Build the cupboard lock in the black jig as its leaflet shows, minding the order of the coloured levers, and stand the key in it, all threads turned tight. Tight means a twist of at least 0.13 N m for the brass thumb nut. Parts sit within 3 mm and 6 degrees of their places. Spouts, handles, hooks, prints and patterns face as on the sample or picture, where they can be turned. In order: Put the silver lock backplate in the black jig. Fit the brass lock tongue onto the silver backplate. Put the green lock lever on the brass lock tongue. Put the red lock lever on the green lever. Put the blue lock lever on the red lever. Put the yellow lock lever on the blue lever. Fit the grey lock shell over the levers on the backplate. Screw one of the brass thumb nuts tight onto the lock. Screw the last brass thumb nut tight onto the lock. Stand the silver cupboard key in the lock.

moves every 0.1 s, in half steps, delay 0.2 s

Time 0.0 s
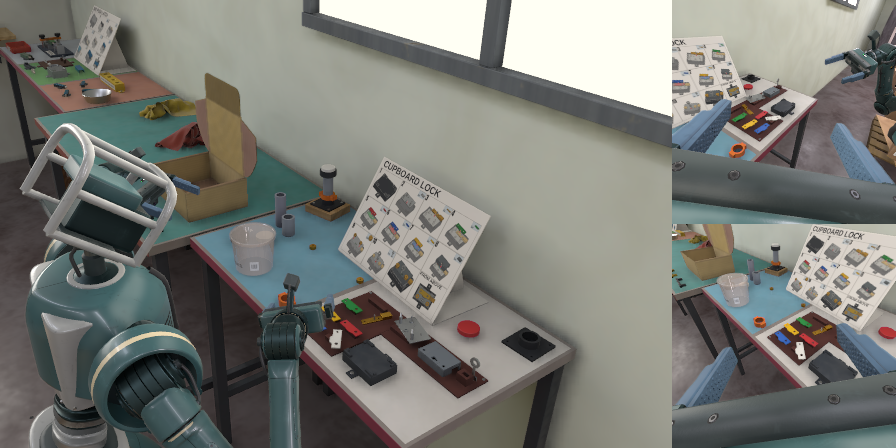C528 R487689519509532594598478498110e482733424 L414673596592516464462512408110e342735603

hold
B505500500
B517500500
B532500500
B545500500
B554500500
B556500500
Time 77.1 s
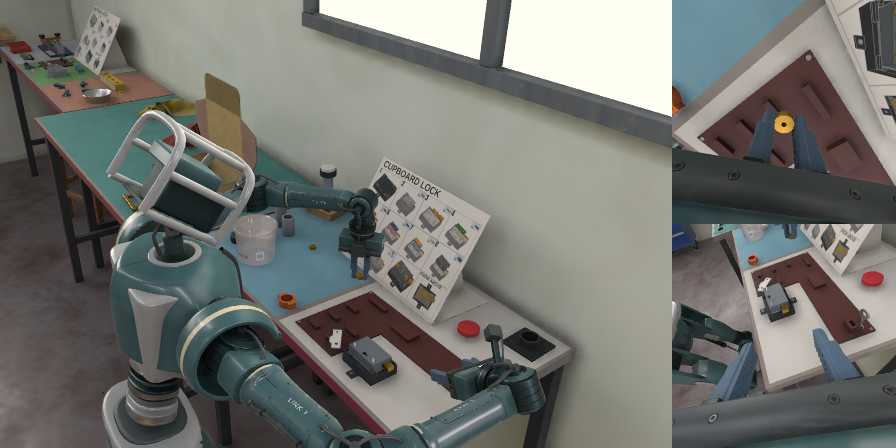C528 R559706491462550578590501544062e513687415 L521731605500600501597500477020e450682630

L494500389498468501500
L494502389500466500500
L494504389500466500500
L494508398500470500500
L495510410498474501500
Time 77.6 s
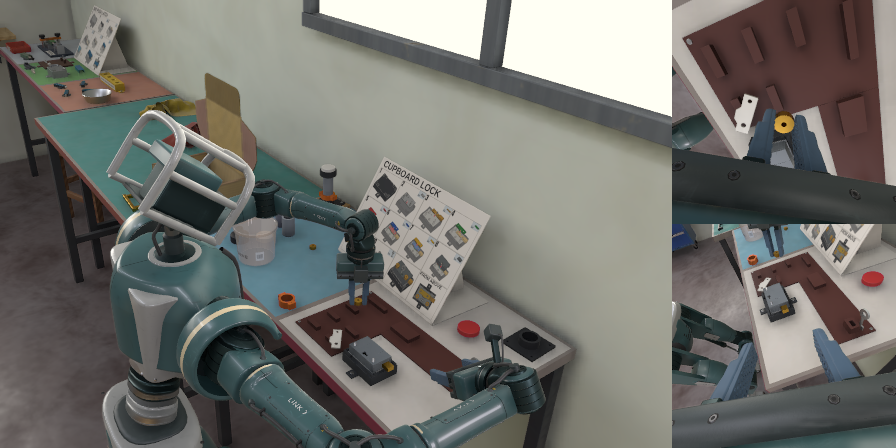C528 R559706491462550578590500544062e513687415 L519730575500600501600500508020e459681620

L496516427498478501500
L496520447500484500500
L497522469500490500500
L500520485
L500514496
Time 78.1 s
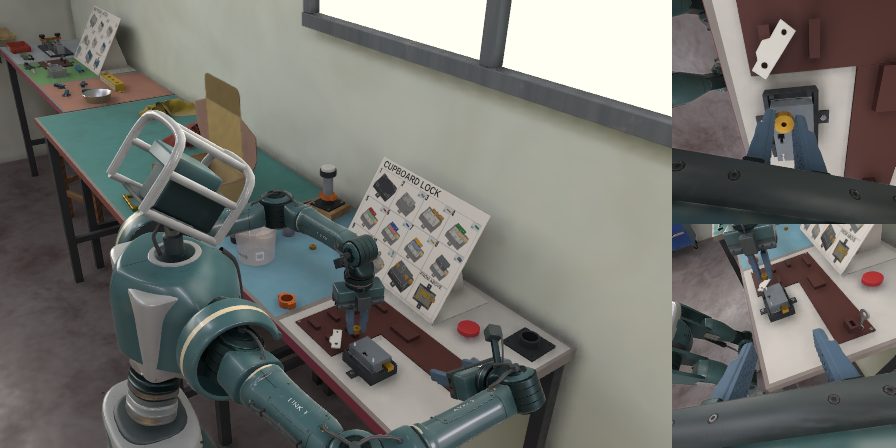C528 R559706491462550578590500544062e513687415 L517734552500600501596500530020e467682609

hold
hold
hold
L500502500
L501508502
L501510502
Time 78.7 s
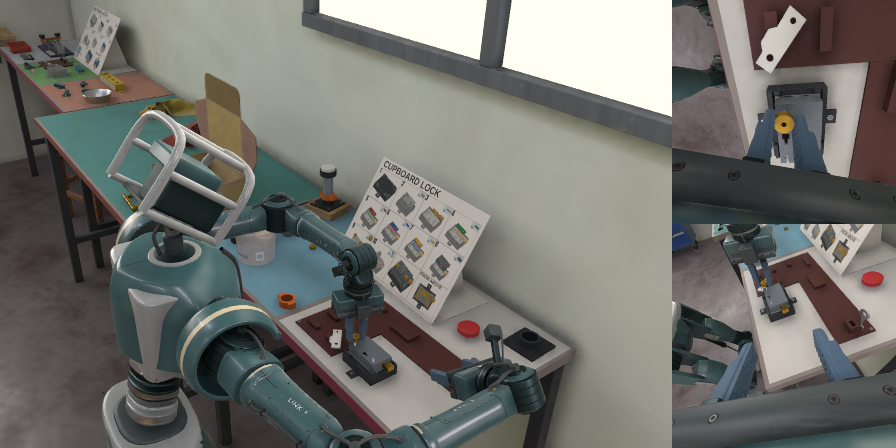C528 R559706491462550578590500544062e513687415 L517737550500600500595500531020e468684608

L500510500
L500508500501500497500
L500508500501502497500
L500506500500518500500
L500502500500540500500
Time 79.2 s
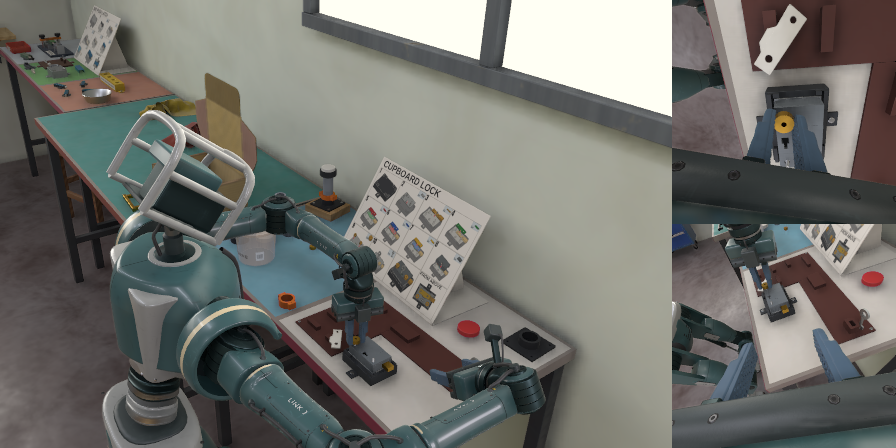C528 R559706491462550578590500544062e513687415 L517739551501600501595499531020e468685608

L502500499500570500500
L502502499500596500500
L500502500500610500500
L500502500500612500500
L500502500500614500500
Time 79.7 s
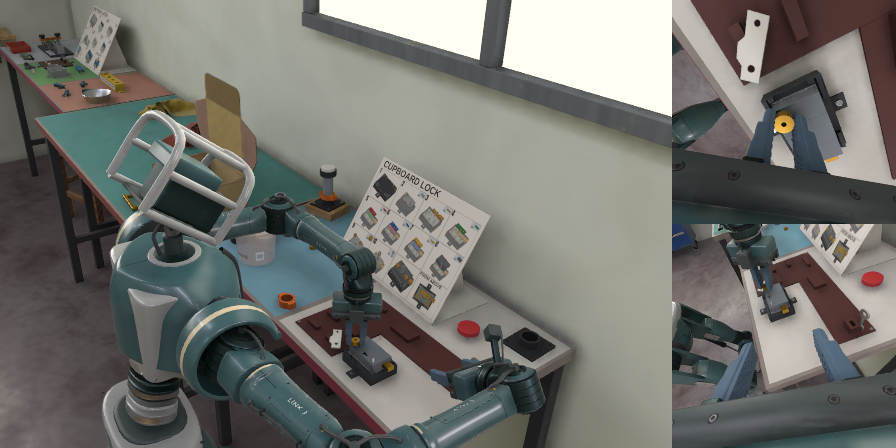C528 R559706491462550578590500544062e513687415 L517740551501600501599499483020e468685608

L500502500500614500500
L500502500500614500500
L500502500500612500500
L500502500500612500500
L500502500500612500500
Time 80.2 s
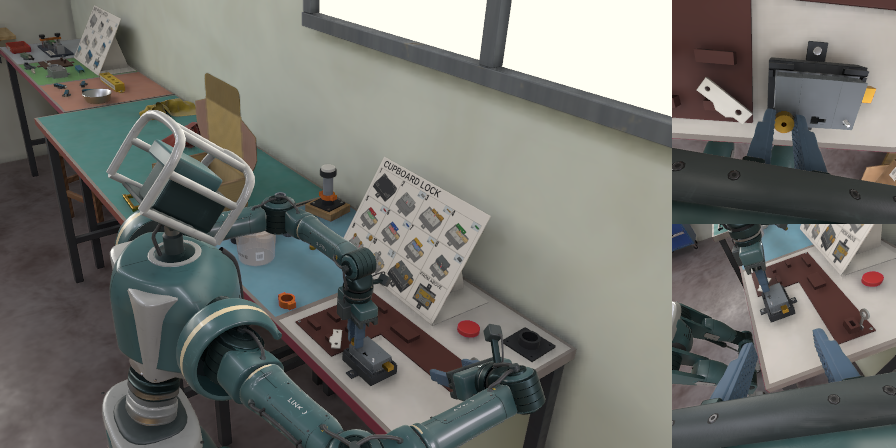C528 R559706491462550578590500544062e513687415 L517740551501600501536500407020e468685608

L500502500500614500500
L500502500500614500500
L500502500500612500500
L500502500500612500500
L500502500500612500500
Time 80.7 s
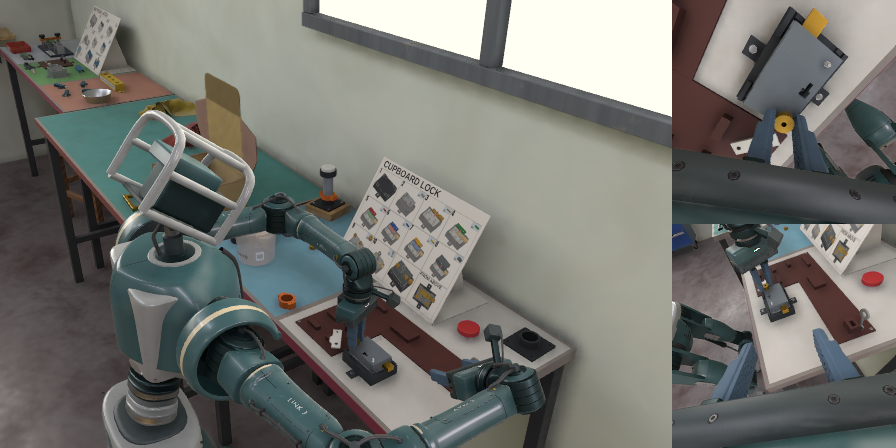C528 R559706491462550578590500544062e513687415 L517740550501600501438501422020e468685608

L500502500500612500500
L500502500500614500500
L500502500500614500500
L501502502500612500500
L501502502500612500500
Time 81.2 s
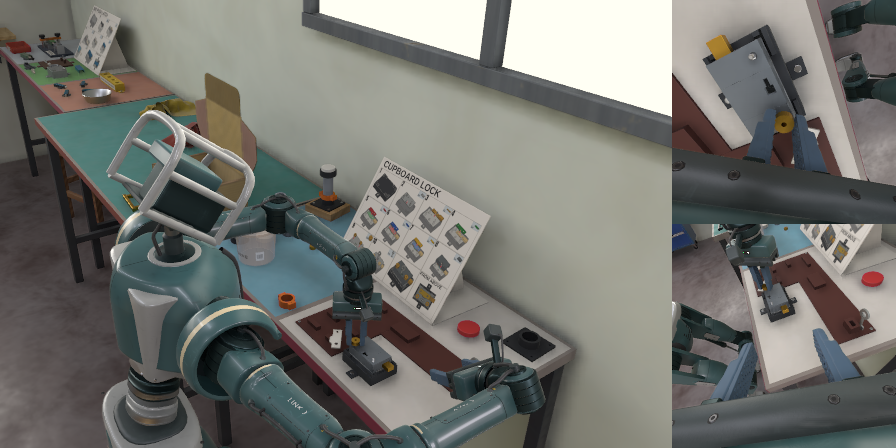C528 R559706491462550578590500544062e513687415 L517740550501600501401501514020e468685608

L501502502500612500500
L501502502500612500500
L501502502500612500500
L501502502500614500500
L501502502500614500500
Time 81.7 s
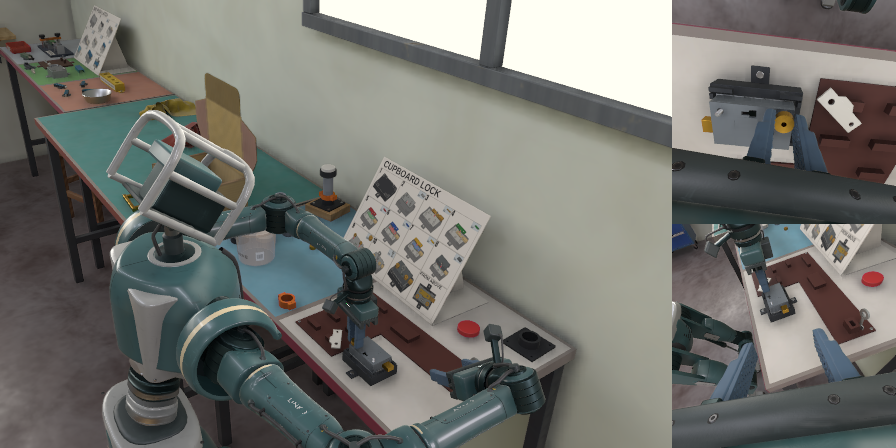C528 R559706491462550578590500544062e513687415 L517740551501600501461500592020e468685608

L501502502500606500500
L501502502500584500500
L501502502500556500500
L501502502500530500500
hold
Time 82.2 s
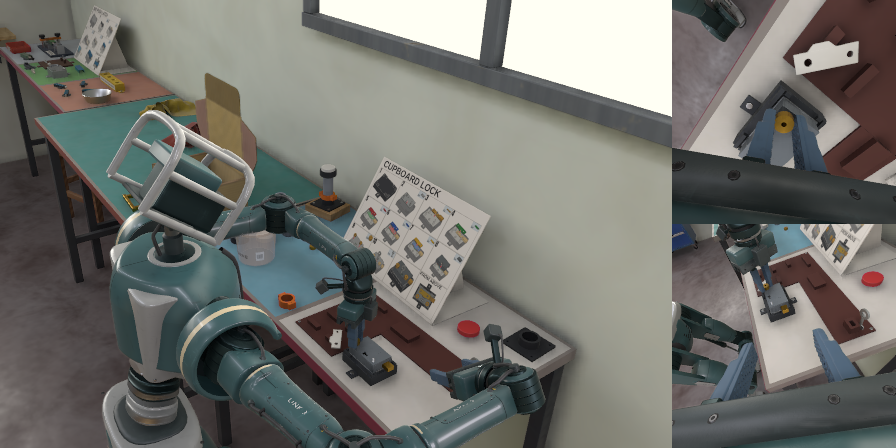C528 R559706491462550578590500544062e513687415 L517740551501600501553499585020e468684608

hold
L501502502500498500507
hold
hold
L499500498
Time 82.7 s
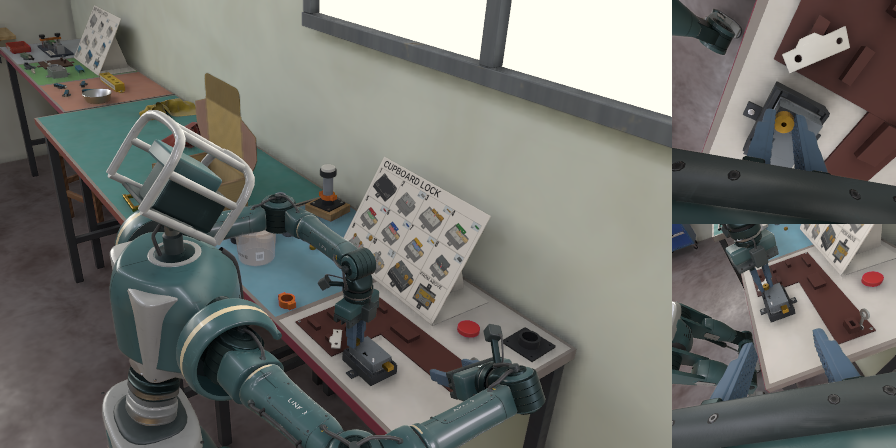C528 R559706491462550578590500544062e513687415 L517740551501600501564499577021e468684608

L499500498500496500500
L499500498500482500500
L500500500500460500500
L500500500500430500500
L500500500500404500500
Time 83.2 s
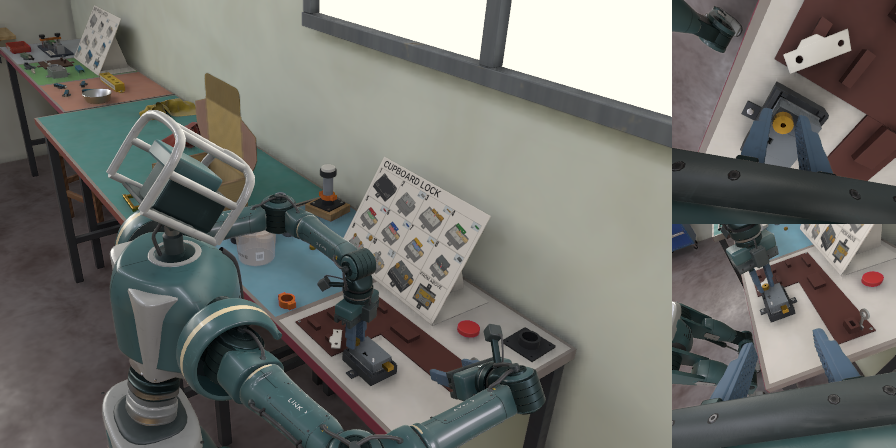C528 R559706491462550578590500544062e513687415 L517740551501600501559499581027e468685608

L500500500500390500500
L500500500500386500500
L500500500500386500500
L500500500500386500500
L499500498500388500500
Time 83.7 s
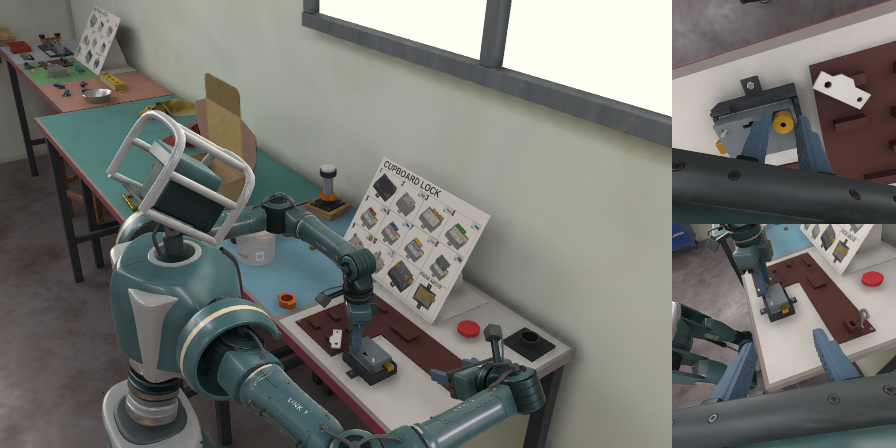C528 R559706491462550578590500544062e513687415 L517740551501600501478499598027e468685608

L499500498500388500500
L500500500500386500500
L500500500500386500500
L500500500500386500500
L500498500500384500500
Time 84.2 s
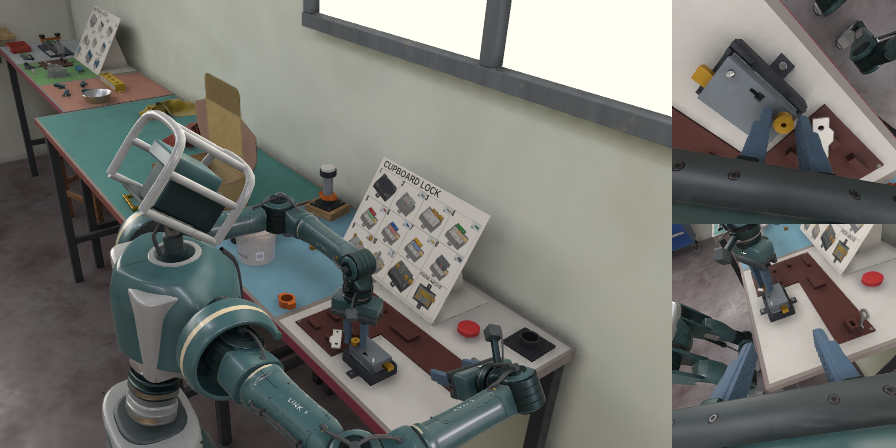C528 R559706491462550578590500544062e513687415 L517740551501600501405500530027e468685608

L500498500500386500500
L500500500500386500500
L500500500500386500500
L500500500500386500500
L500500500500388500500
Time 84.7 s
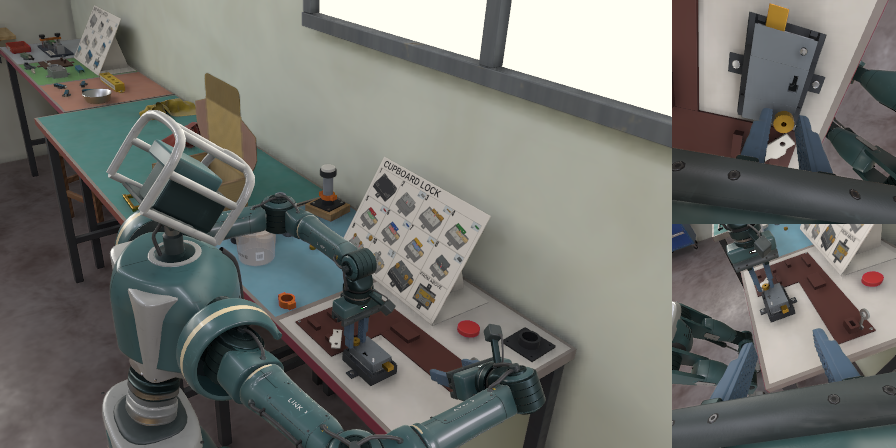C528 R559706491462550578590500544062e513687415 L517740551500600501426501432027e468685608

L500500500500388500500
L500500500500386500500
L500500500500386500500
L500500500500386500500
L500500500501386502500
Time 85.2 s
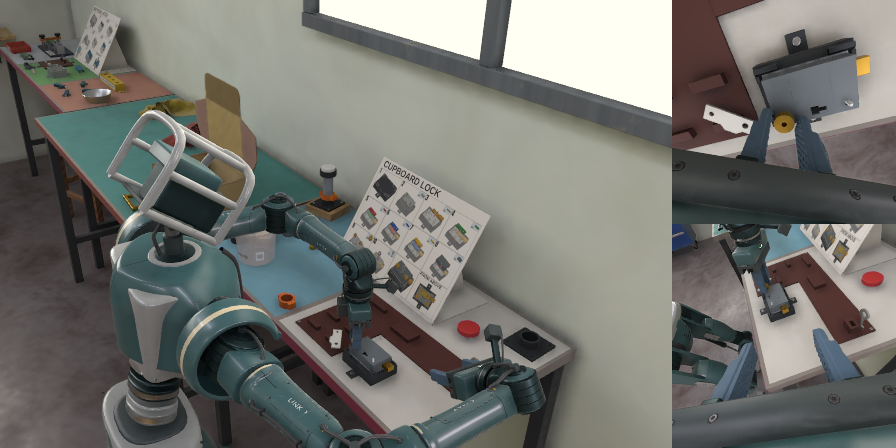C528 R559706491462550578590500544062e513687415 L517740551501600500522500402027e468685608

L500500500501386502500
L500500500502386499500
L500500500502388499500
L500500500500392500500
L500500500500416500500
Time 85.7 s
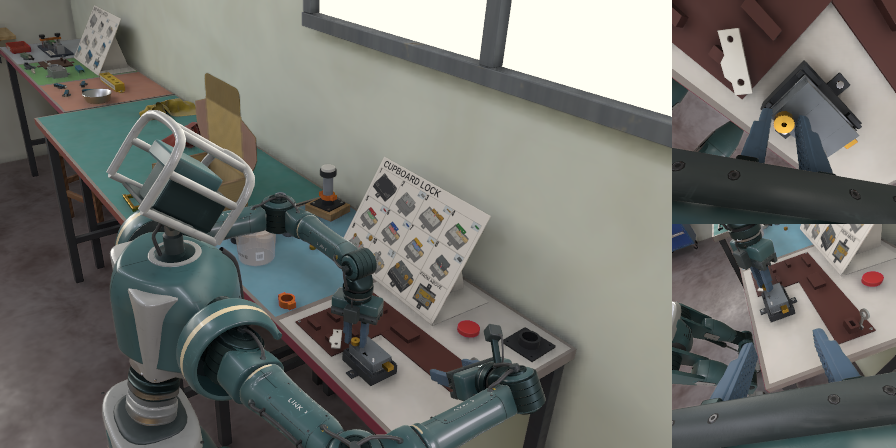C528 R559706491462550578590500544062e513687415 L517740551501600501595499470027e468684608

L500500500500444500491
L500500500500472500500
L500500500500490500500
hold
L500500500500504500500
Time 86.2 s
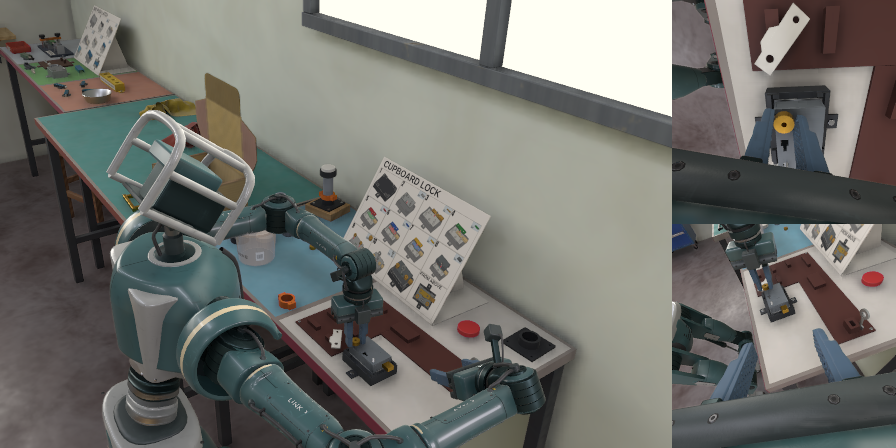C528 R559706491462550578590500544062e513687415 L517740551501600501594499535020e468684608

L500500500500518500500
L500500500500540500500
L500500500500572500500
L500500500500596500500
L500500500500610500500
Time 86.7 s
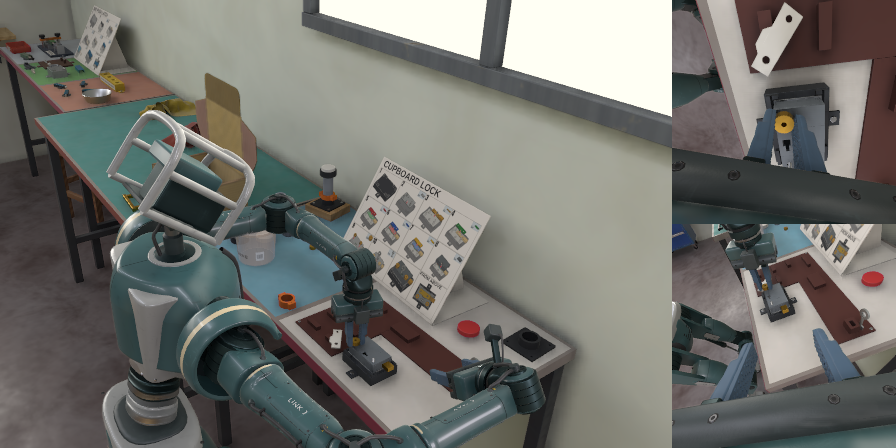C528 R559706491462550578590500544062e513687415 L517740551501600501598499522019e468684608

L500500500500612500500
L500500500500614500500
L500500500500616500500
L500500500500614500500
L500500500500614500500
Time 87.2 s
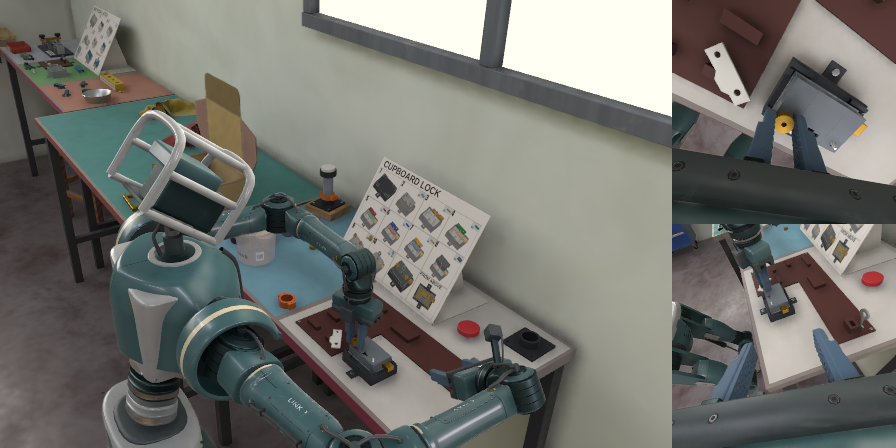C528 R559706491462550578590500544062e513687415 L517740551501600501573500432019e468684608

L500500500500614500500
L500500500500614500500
L500500500500614500500
L500500500500614500500
L500500500500614500500
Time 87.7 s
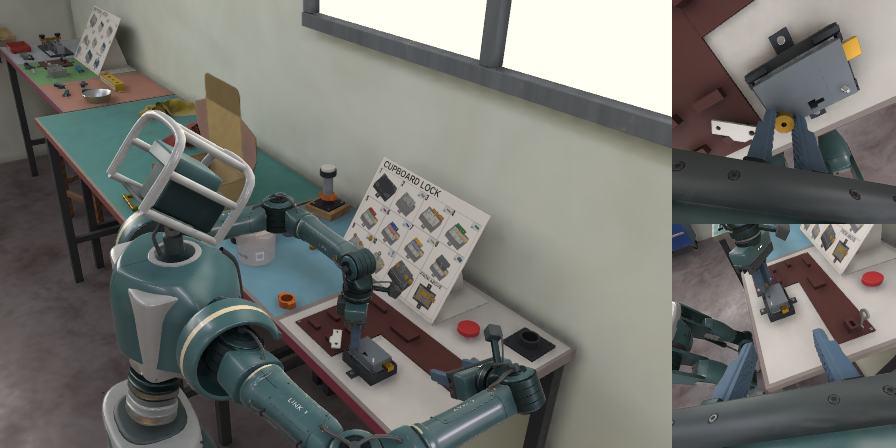C528 R559706491462550578590500544062e513687415 L517740551501600500478501402019e468684608

L500500500500614500500
L500500500500614500500
L500500500500614500500
L500500500500614500500
L500500500500614500500
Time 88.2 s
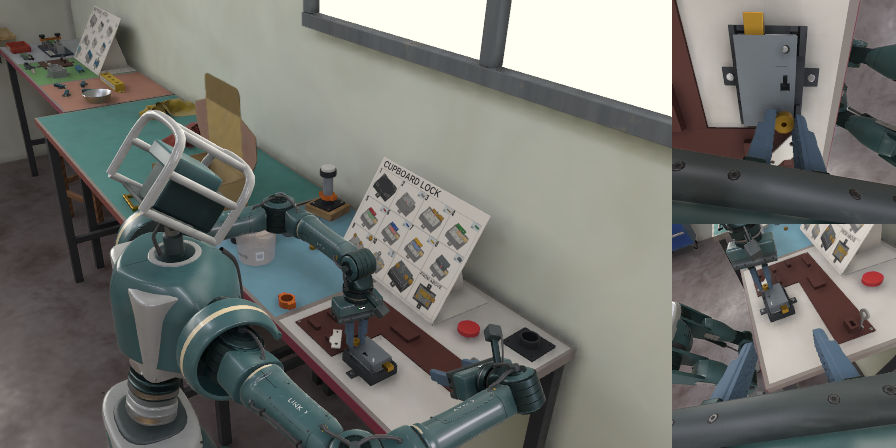C528 R559706491462550578590500544062e513687415 L517740551501600500404501471019e468684608

L500500500500614500500
L500500500500614500500
L500500500500614500500
L500500500500614500500
L500500500500614500500
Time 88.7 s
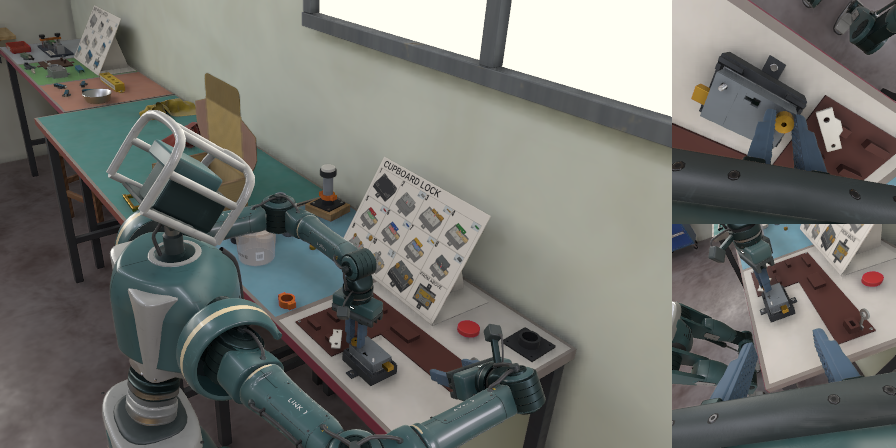C528 R559706491462550578590500544062e513687415 L517740551501600501427500568019e468684608

L500500500500614500500
L500500500500614500500
L500500500500606500500
L500500500500584500500
L500500500500558500500
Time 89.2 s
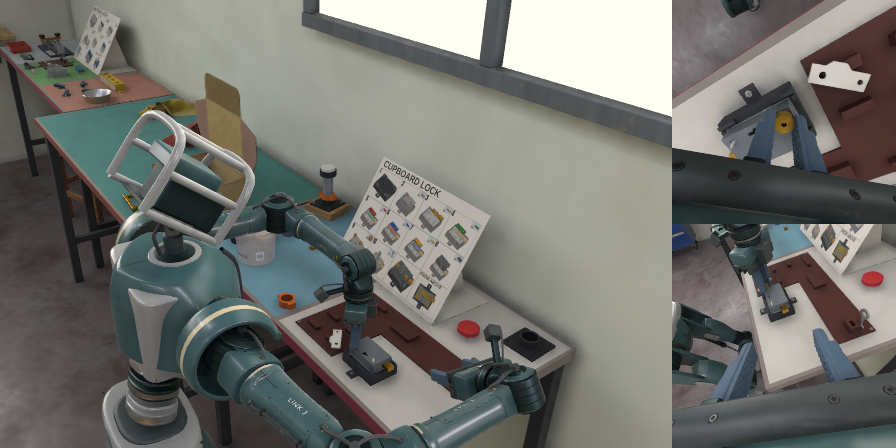C528 R559706491462550578590500544062e513687415 L517740551501600501522499597019e468684608

L500500500500530500500
hold
hold
L500500500500500500507
hold
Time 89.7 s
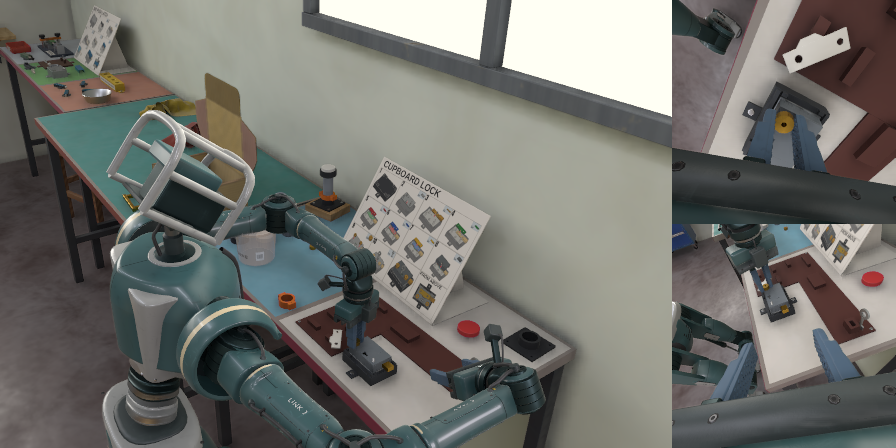C528 R559706491462550578590500544062e513687415 L517740551501600501563499577019e468684608

hold
hold
L500500500500496500500
L500500500500480500500
L500500500500460500500
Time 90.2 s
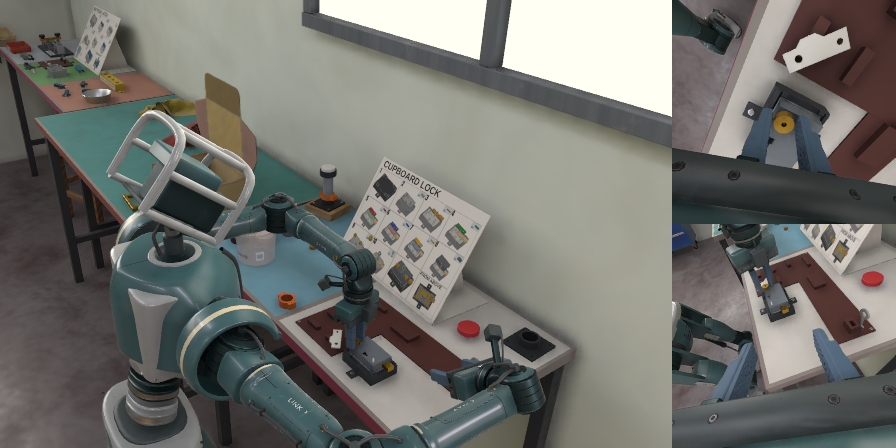C528 R559706491462550578590500544062e513687415 L517740551501600501564499577026e468684608

L500500500500430500500
L500500500500404500500
L500500500500390500500
L500500500500386500500
L500500500500386500500
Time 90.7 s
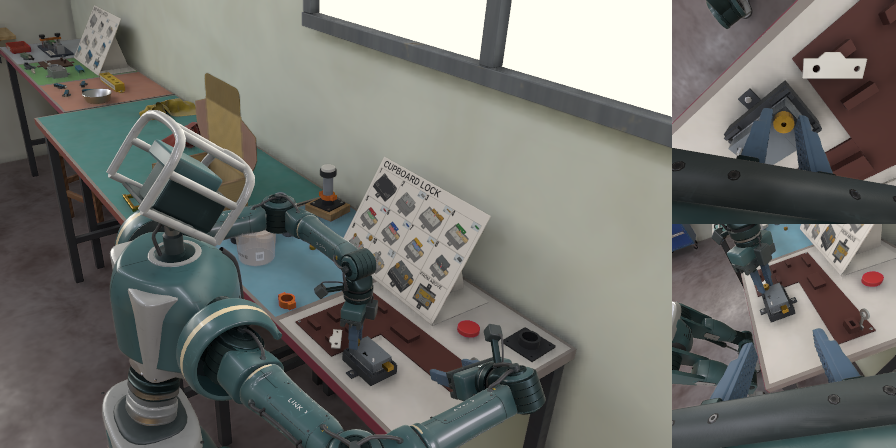C528 R559706491462550578590500544062e513687415 L517740551501600501520499598026e468684608

L500500500500386500500
L500500500500386500500
L500500500500386500500
L500500500500386500500
L500500500500386500500
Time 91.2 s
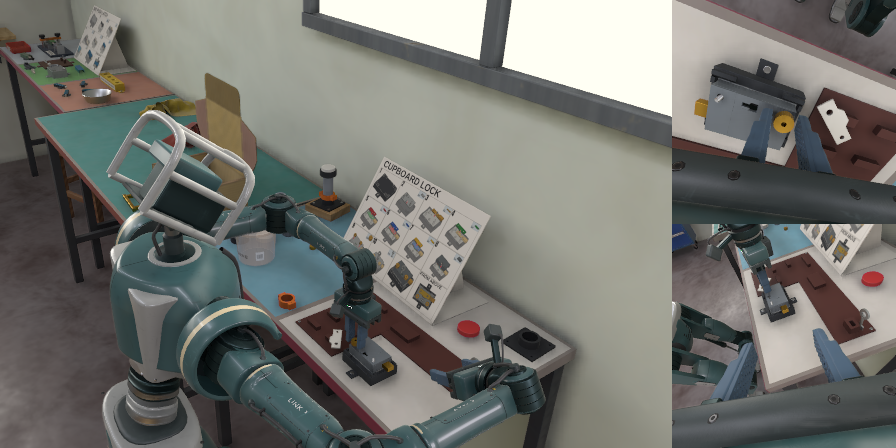C528 R559706491462550578590500544062e513687415 L517740551500600501425500567026e468684608

L500500500500386500500
L500500500500386500500
L500500500500386500500
L500500500500388500500
L500500500500386500500
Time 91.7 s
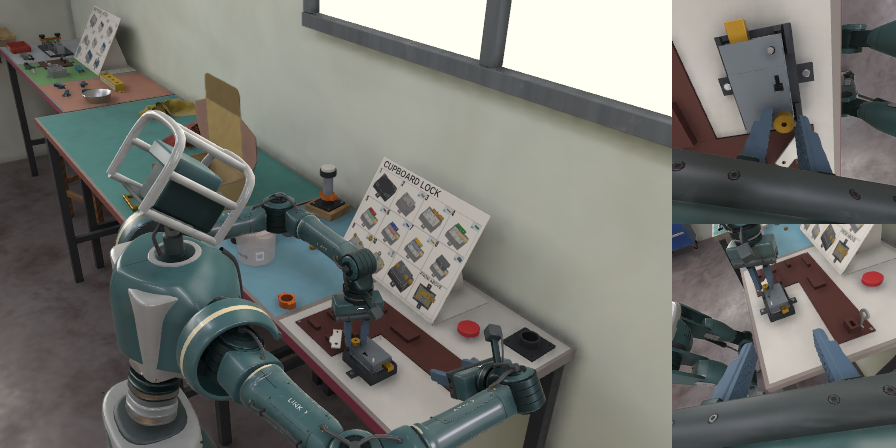C528 R559706491462550578590500544062e513687415 L517740551500600501405500468026e468684608

L500500500500386500500
L500500500500386500500
L500500500500388500500
L500500500500386500500
L500500500500386500500
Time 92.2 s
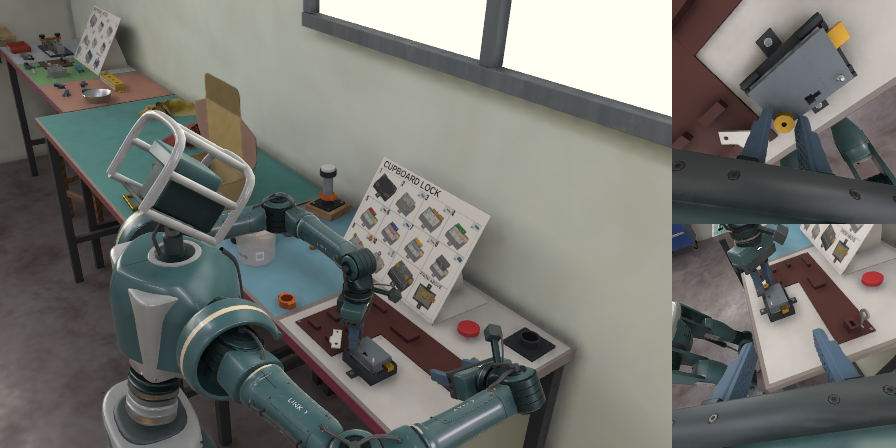C528 R559706491462550578590500544062e513687415 L517740551501600500479500402026e468684608

L500500500501386502500
L500500500501386502500
L500500500502386499500
L500500500502388499500
L500500500500388500500
